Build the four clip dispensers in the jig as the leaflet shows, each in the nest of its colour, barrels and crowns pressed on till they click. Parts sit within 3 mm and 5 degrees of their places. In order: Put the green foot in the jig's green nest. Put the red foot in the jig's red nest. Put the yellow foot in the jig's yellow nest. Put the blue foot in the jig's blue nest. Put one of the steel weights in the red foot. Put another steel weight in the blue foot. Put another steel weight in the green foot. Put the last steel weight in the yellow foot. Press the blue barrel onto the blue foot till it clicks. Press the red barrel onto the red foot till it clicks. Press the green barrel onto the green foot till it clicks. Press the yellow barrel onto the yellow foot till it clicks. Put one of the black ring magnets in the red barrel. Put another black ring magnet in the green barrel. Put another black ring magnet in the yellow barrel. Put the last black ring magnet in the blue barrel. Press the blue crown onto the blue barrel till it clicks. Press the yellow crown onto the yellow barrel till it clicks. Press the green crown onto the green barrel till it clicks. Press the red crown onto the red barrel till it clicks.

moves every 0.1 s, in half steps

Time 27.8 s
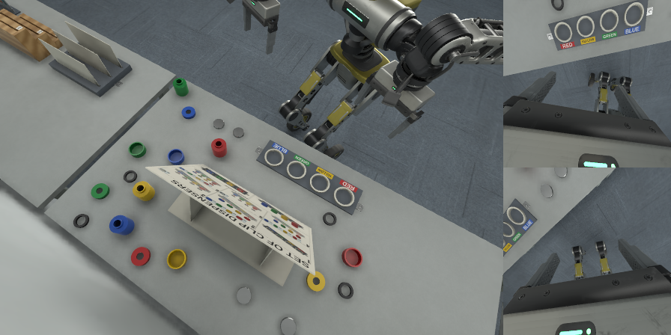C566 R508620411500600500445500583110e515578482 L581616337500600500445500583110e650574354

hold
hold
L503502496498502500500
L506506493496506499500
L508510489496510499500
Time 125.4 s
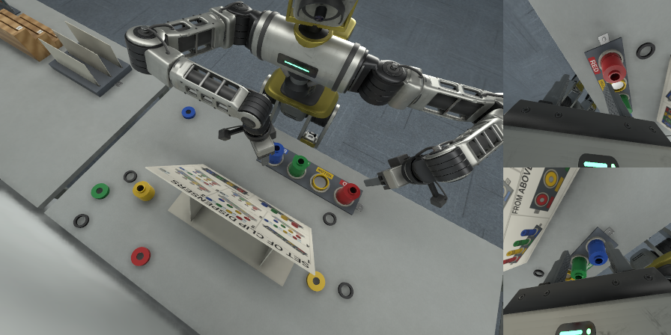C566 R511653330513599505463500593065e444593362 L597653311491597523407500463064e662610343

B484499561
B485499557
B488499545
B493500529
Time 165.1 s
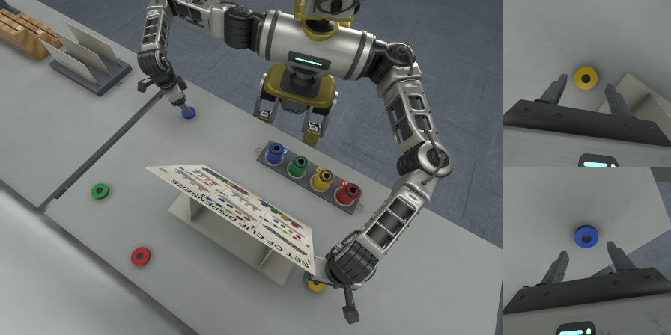C566 R445671387522597510459500591072e432618454 L552671241496598480402500520071e603615305

R500540502
R500546502
R500540500
R500526500
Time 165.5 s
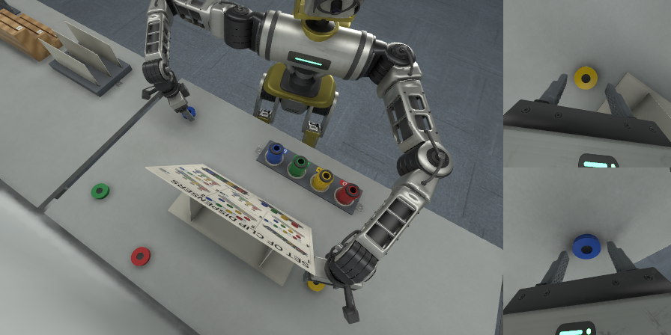C566 R445680388523597510459500591072e432616454 L552671241496598480402500520071e603615305

R500514500500500502500
hold
hold
hold
R500500500500500500460
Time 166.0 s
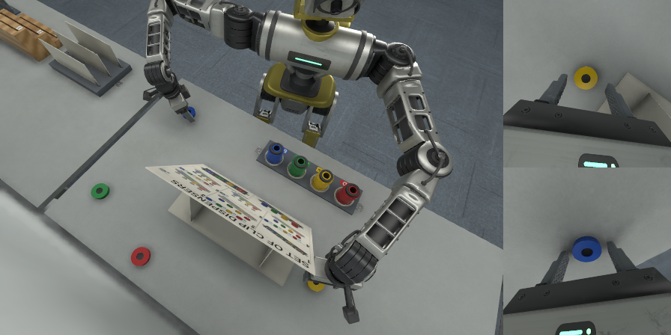C566 R445681388522597510459500591072e432616453 L552671241496598480402500520071e603615305

R500500500500500500460
R500500500500500500460
R500500500500500500490
R503488495500500500490e499508496
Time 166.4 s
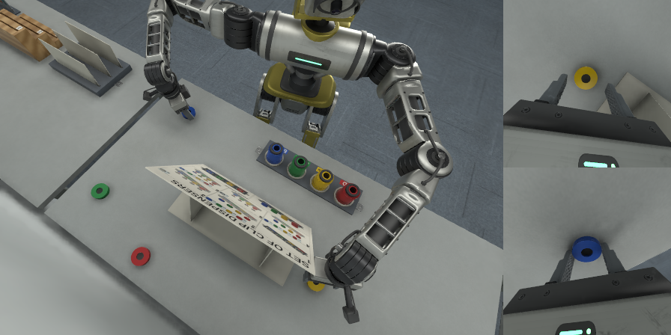C566 R445681388522597510459500591051e432616453 L552671241496598480402500520071e603615305

R511470488500500500490
R527460469
R546462444
R560468429
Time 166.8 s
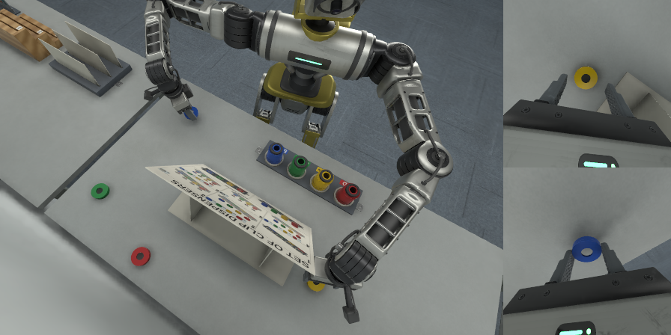C566 R451674381522597510459500591051e428616446 L552671241496598480402500520071e603615305

R567472426
R570474429
R573476434
R578476439
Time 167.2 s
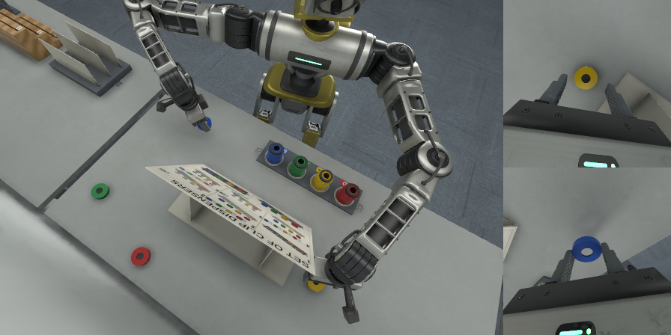C566 R466668365521597510459499591051e420610423 L552671241496598480402500520071e603615305

R582476442e495466389
R583476446e508464385
R585474448e515466391
R588474453e525470393
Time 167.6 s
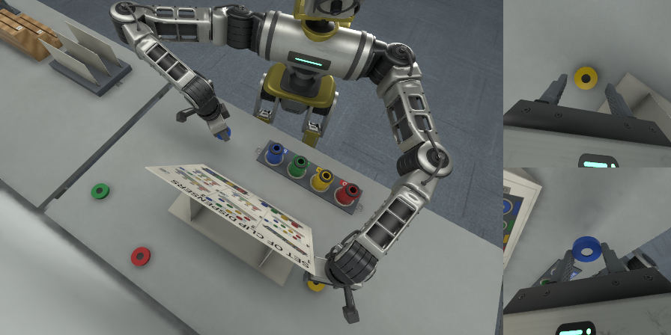C566 R484663353521597510459499591051e421602398 L552671241496598480402500520071e603615305

R589474457e534468397
R592476462e543468401
R593476466e550472406
R596476471e557472412
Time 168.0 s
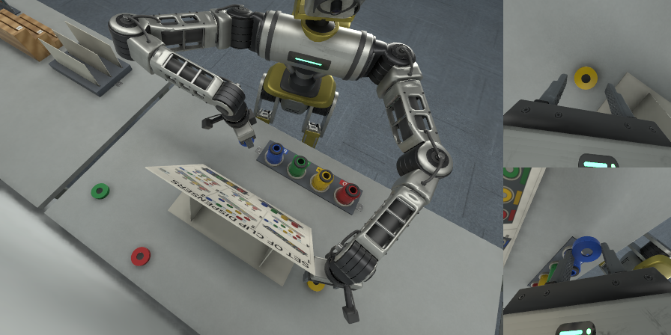C566 R503658345521597510459499591051e430596376 L552671241496598480402500520071e603615305

R597476476e564470419
R588484482
R572494487
R551502492
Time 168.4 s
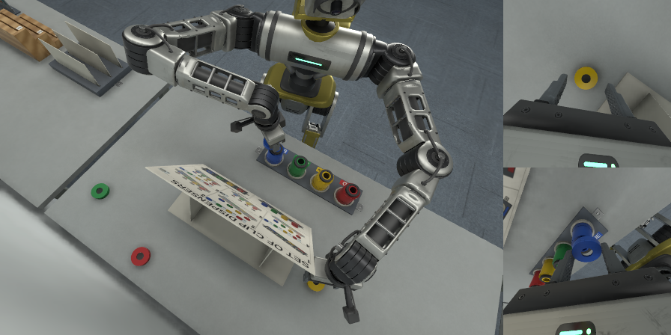C566 R522654341521597510459499591051e444591360 L552671241496598480402500520071e603615305

R526508495
R509508498
hold
hold
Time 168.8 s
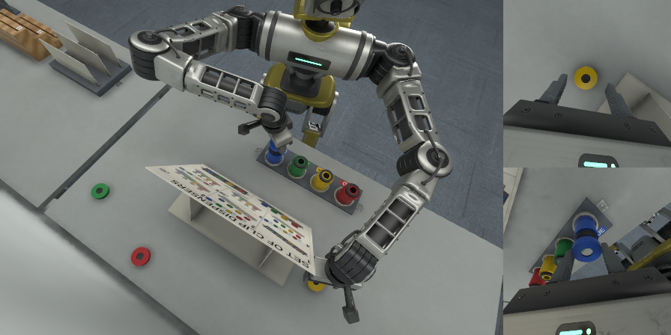C566 R526656340522597510459500591051e446591357 L552671241496598480402500520071e603615305

hold
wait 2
R500512502 L502520500
R500524502 L502540500
R500526500 L502548500
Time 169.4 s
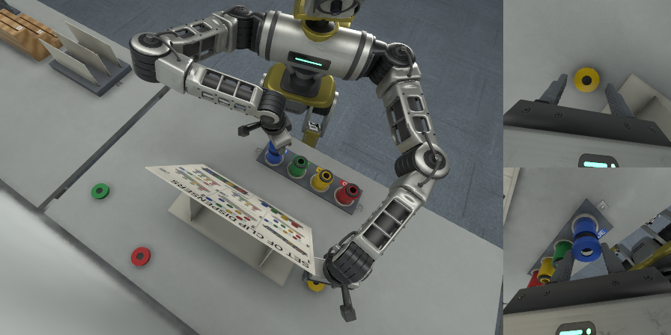C566 R526659340522597510459500591051e446593357 L553676241496598480402500520071e603617305

R500520500 L500540500
R500516502 L500526500
R500514500 L500514500
R502514500
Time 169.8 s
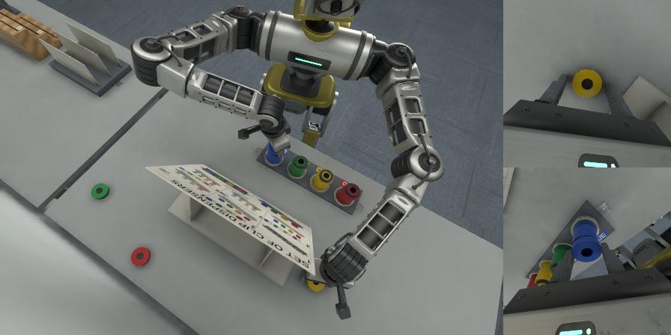C566 R526662341522597510459500591051e446595356 L553681241496598480402500520071e603620305

R502516500
R500516500 L500500500
R500520500
R500520502
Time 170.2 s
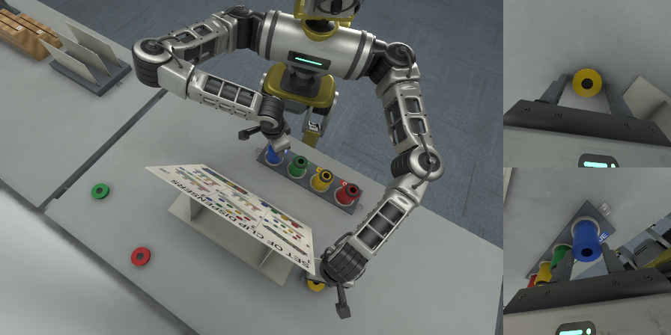C566 R526663340522597510459500591051e446595356 L553681241496598480402500520071e603620305

R500520502
R500520502502502500500
hold
R500518502
R500510502 L500500498
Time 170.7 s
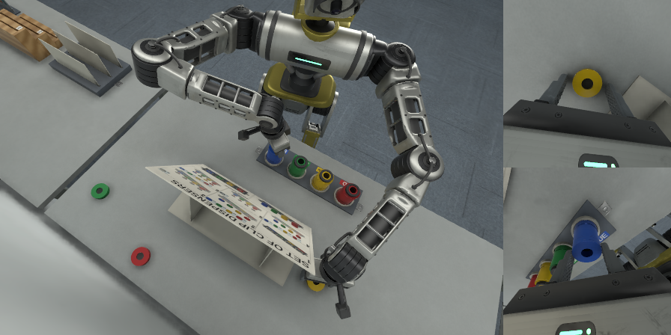C566 R526663340523597509460500592051e446596356 L553681241496598480402500520071e603620305

R500502502502500500514 L500500498500500502460
L500500498500500502460
R500500502 L500500500500500500460
R500498500 L498500502500502500490
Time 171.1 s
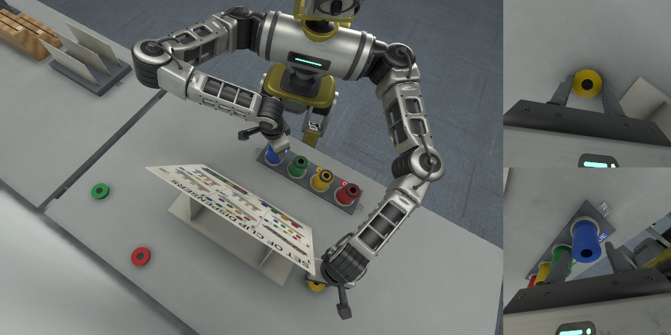C566 R526664341523597510460500592065e446596356 L553681241496598480402500520051e603620305

R498494500 L500496502500500500490
R492476500498500502500 L509480504500498500490
R481458504497498504507 L525462509500496498500
R447462511499498506500e465476542 L552466523502488498500
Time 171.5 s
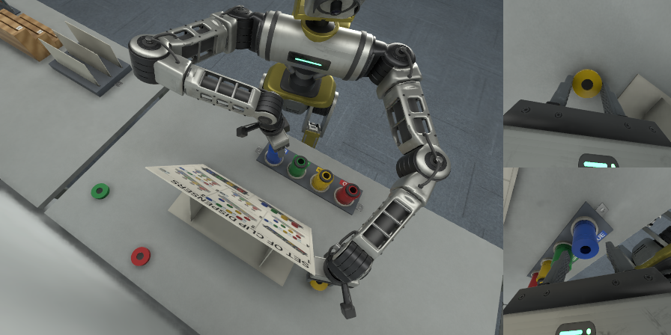C566 R524659341521597509459500591072e445593358 L555677242496598480402500519051e607618305

R413476516499498506500e441486567 L573480542504482499500
R396488519496496507500e432500582 L564480567504480501500
R393496520496496509500e435512586 L539472586500480500500
R392500518496496509500e445516588 L523468593498482500500
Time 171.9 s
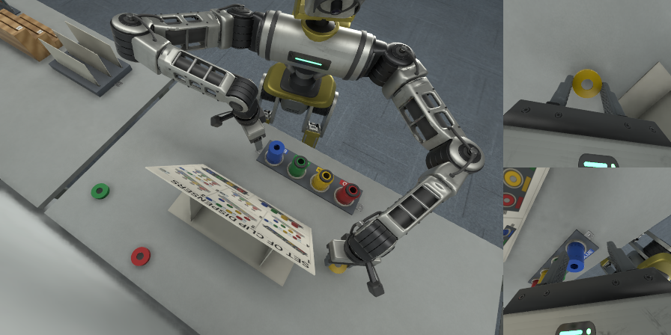C566 R503655345516598507458500591072e431593375 L567672255499598480400500505051e626615310

R390502516498496508500e452516592 L519468596500482500500
R392502510498496508500 L512466597500482500500
R391502504496498509500 L506466599500482500500
R390502497496498509500 L500466598502482500500
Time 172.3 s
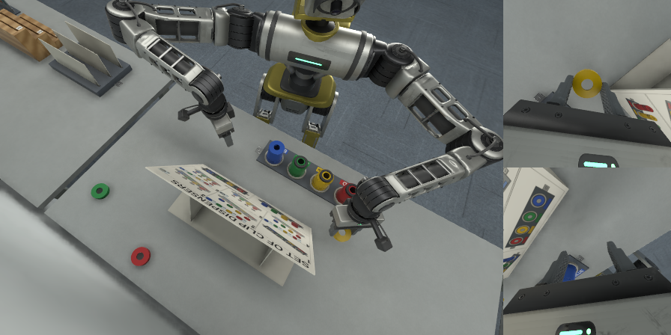C566 R483655347512599505455500589072e422597395 L570665273501598478400500493051e636612315

R389502491496496509500 L496468597502482498500
R391502485496496509500 L490472598502482498500
R391502483496496509500 L485472599502482500500
R390502479496498509500 L481472600502484500500
